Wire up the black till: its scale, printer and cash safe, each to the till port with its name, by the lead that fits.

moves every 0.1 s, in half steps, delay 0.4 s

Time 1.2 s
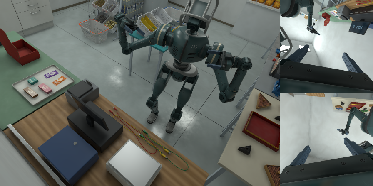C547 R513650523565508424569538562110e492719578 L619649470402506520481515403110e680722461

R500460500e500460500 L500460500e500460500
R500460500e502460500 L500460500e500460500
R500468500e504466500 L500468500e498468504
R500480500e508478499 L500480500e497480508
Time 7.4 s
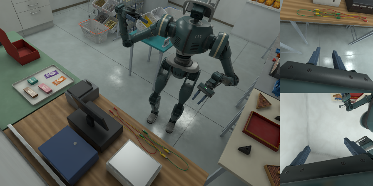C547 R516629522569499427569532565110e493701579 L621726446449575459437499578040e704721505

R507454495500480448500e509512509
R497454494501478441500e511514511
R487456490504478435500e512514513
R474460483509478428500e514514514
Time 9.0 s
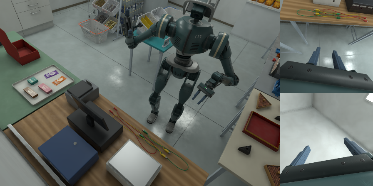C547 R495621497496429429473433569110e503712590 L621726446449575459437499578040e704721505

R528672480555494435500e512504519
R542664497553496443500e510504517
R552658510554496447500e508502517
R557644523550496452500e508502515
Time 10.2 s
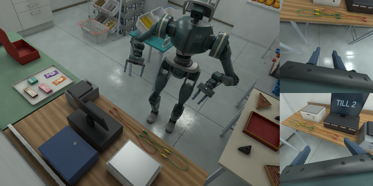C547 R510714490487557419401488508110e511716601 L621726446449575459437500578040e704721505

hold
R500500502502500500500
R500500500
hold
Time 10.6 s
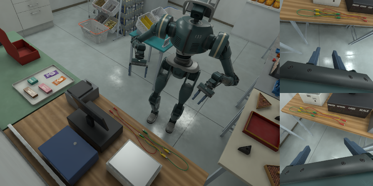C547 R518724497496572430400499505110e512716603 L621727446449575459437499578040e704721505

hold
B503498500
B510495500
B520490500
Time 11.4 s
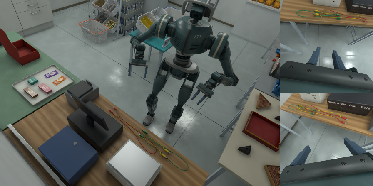C547 R517725496497573432400500504110e510715602 L618726444449575459437500578040e703721504

B554473499
B557471500
B559470500
B561469500
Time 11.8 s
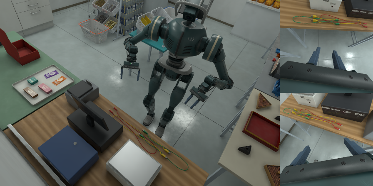C547 R501725485497573432400500504110e497715592 L603726433449575459437499578040e689721494

B560470500
B559470500
B557471499
B552473499
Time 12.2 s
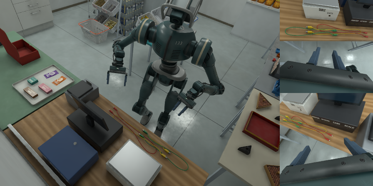C547 R478725469497573432400500505110e474715576 L580726416449575459437500578040e667721477

B547477500
B541480500
B534483500
B526486500
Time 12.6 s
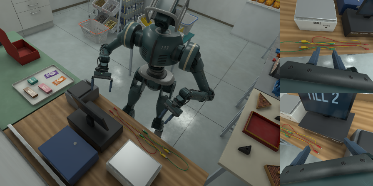C547 R454725452497573432400500505110e450715559 L556727400449576459437500578040e643721460

R502498502 B518491500
B509496500
hold
hold
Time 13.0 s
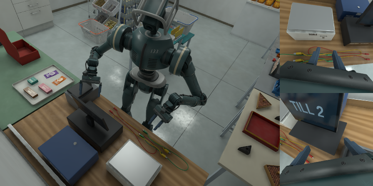C547 R439725441497573432400500505110e434715547 L541727389449576459437499578040e626721448

hold
hold
R496502498500500500460 L496502498500502500460
R481504496500494500460 L481504492500508498500
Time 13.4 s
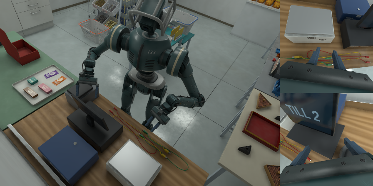C547 R436725438497573432400500505110e429715544 L538727386449575459437499578040e622721445

R461506493500486500460 L458508483502516496500
R428512487500476500460 L424516469501528494500
R403516478500468500460 L396520458501538492500
R395518464498460500460e455468465 L384522454501544490500
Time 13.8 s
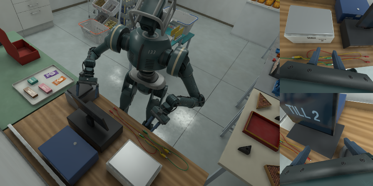C547 R436725438497573432400500504105e430715544 L537727386448575460438500579034e622721445

R401518452498456500460e461486432 L384524454503546490500e391492419
R412518438498458500460e466498403 L386524456503544490500e386486427
R421518427498462500460e473500380 L386524456501544492500e385474433
R435518413500468500460 L388524453501544492500e382462440
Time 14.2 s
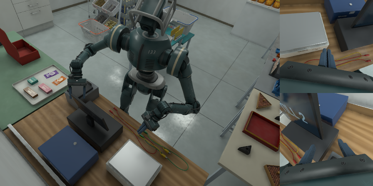C547 R419728434510573433401500484069e422708544 L520730379445579473458502591000e611722430

R458516404500474500463 L396522454501540492500
R488516399498482500500 L413520462501534492500
R514516400498488500500 L434516472501526494500
R530514416500494500500 L460510483500516496500
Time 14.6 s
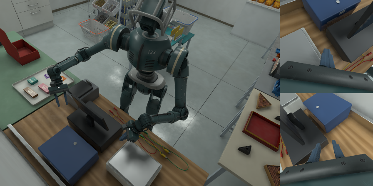C547 R400732420531572437410500456033e415707524 L495736368445584493490502599000e586718413

R535510437 L479506492500508498500
R526506463500500502500 L494502497
R514504482
R503502494500500500500 L500500500
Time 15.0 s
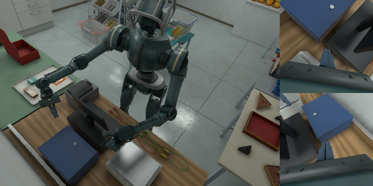C547 R399735398540570441417500444000e416703496 L478739361450587507513500599000e564707404

hold
hold
hold
R500508500 L502508498
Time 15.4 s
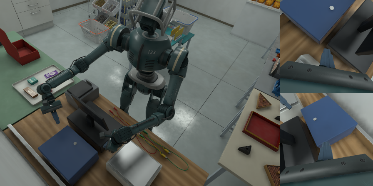C547 R403736391539571441417500444000e419703488 L476740360451587508515500599000e560705403

R498520500 L503518496
R498536500 L502536498
R500548500 L500548500
R502552500 L496550502
R505548495 L495546505
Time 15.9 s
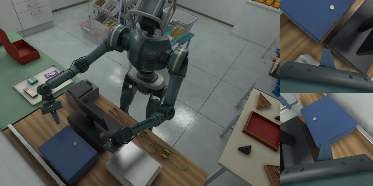C547 R403737391540571441417500444000e419703488 L477741360451587508515500599000e560705404

R511532489 L489532511
R514516484 L488516518
R514506480 L489504522
R513502478 L491500525
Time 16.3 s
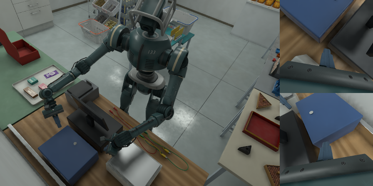C547 R403747391540571441417500444000e421705486 L476751360451587508515500599000e560707405

R516502470 L493500525
R521502461 L488502536
R526502450 L483502544
R532502446496500498500 L480502551506506503500
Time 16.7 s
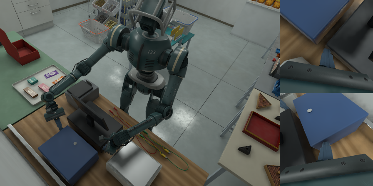C547 R405751389539571442417500444000e423705484 L474754363451587507515501599000e559709407

R537502439 L478504553
R543502436 L474504552
R545502436 L474504548
R500502496500500500510 L500502498500500500500
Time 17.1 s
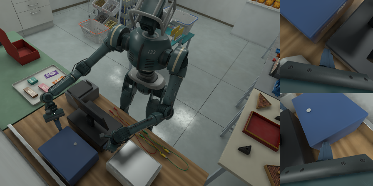C547 R405751387539573444418501443000e424703480 L475754365452588503512504599000e561711409

R500504500500500500505
R500504500
L498500502
hold
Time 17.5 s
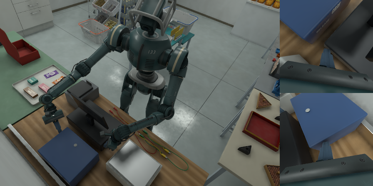C547 R405750384539574445418501443000e424700476 L475753367452588502512504599000e562713410

hold
R496500497500504500500 L502500498502502502500
R486500488498508498500 L501500494506502501500
R475500475496516498500 L500500496508502503500
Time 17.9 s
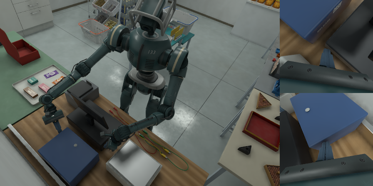C547 R405751384539574445418501443000e424700476 L475754366452588501511505599000e562713409

R463498462496524498500 L496502502506504503500
R463498460496526498500 L497502508504502502500
R469498461496524498500 L497500512
R486500471498516500500 L502500516
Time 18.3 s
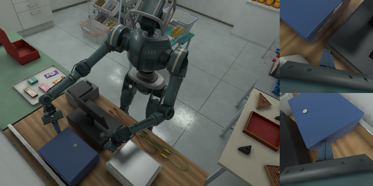C547 R403751383537573443416501446000e425700475 L475754366451587504512502599000e562712409

R506500479 L502500518
R514502486 L501500522
R522502483498502500500 L499500524
R531502476 L497502529
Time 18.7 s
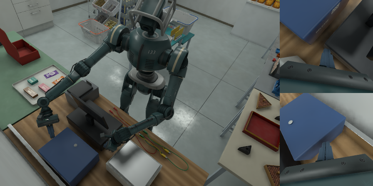C547 R396751374528570435407501462000e427691466 L475754367450587507513500599000e561712409

R539502471 L496502533
R546502464 L494504535
R554502461 L492504535
R557502459498496496500
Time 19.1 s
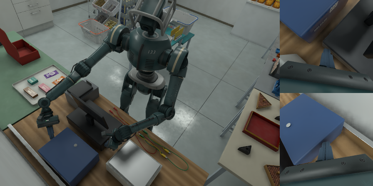C547 R397751373525571434406500465000e428691465 L476754369451587505512501599000e563714410

R560502460 L489504529
R560502462
hold
R502500500500500500500 L502500498500500500500
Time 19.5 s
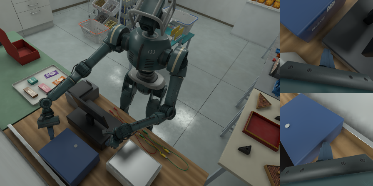C547 R397751372523572434406499467000e428693467 L477753371451587503511502599000e565715411

hold
hold
L500500502
hold
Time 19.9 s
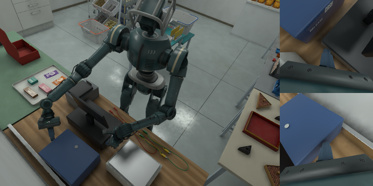C547 R398751370522572435406499467000e429693466 L477753371451587503511502599000e566715411

R505498505500496498500 L500500496502504500500
R508500515500492498500 L495498491502510500500
R513502527498484498500 L486496482502518502500
R519504542498476496500 L476498471504526502500
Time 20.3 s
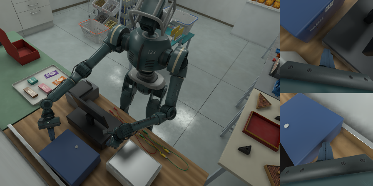C547 R398751371522573435406499467000e429693466 L477754371451587503511502599000e566715411

R521502540498476496500 L470498465504528500500
R519500524498484496500 L466496466500524500500
R515500508498492498500 L465498476498516500500
R512500499 L465500490500510500500
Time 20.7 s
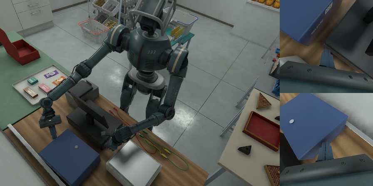C547 R401751375528572436409499459000e428696469 L475753368451587510520501598000e563712409

R509500495 L468502504500506500500
R509498495 L472500516
R511498495 L482500520
R515498492 L496500521
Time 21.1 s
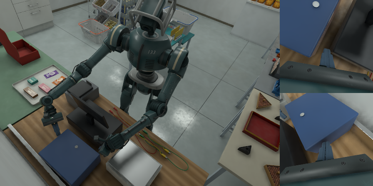C547 R404751379536570439414500449000e426700474 L468753362453586518536500593000e548700405

R521498489 L506500519
R525498487500498498500 L512502519
R528498484 L514500518
R532496482 L517502526
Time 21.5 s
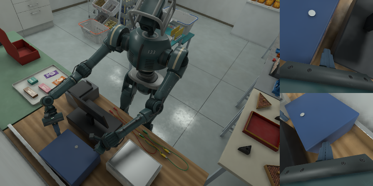C547 R405751379535571439413500450000e426701475 L462752365453586519538500593000e542697406

R536496480 L518502530
R540496477 L518502534
R543496475 L517502536
R545496474 L515502538
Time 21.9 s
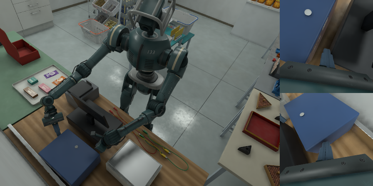C547 R405751379535572439413500450000e426701475 L464752367453587517537502593000e547702407

R547496472 L513502539
R547496472 L509502537
L504502534
R541496475
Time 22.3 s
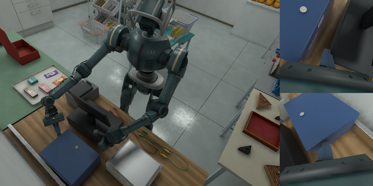C547 R406751379534572440413499450000e426702475 L467752370453587517537502593000e552706407

hold
hold
hold
hold
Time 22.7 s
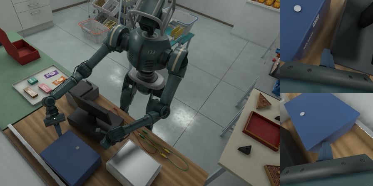C547 R407751378534572440413500450000e427702475 L469752372454587517537502593000e555708408

R522496483 L495502511
R515496490 L494500501504502500500
R500496500498500498500 L496482482500500500500
R485488512 L506458465498498500500
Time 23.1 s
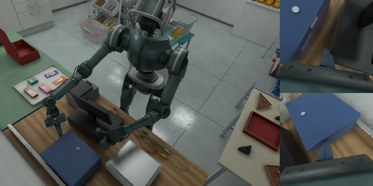C547 R408751378535572440413500450000e427703475 L469752372454587517537502593000e555709408

R474456519500502500500 L523430471498494500500
R473428523502502500500 L535412492500490500500
R473420529504510502500 L550428526500482500500
R470426538506520501500 L561456555500474500500
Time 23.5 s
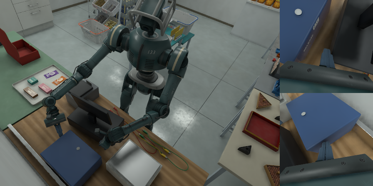C547 R408750378535572440414500449000e427703475 L469750370454587518538501593000e553707407

R461438557510530503500 L564478579502468502500
R447448579514540502500 L564484593502464504500
R441456594516546502500 L559492604502462502500
R441458596514546502500e466488585 L552496609504460503500
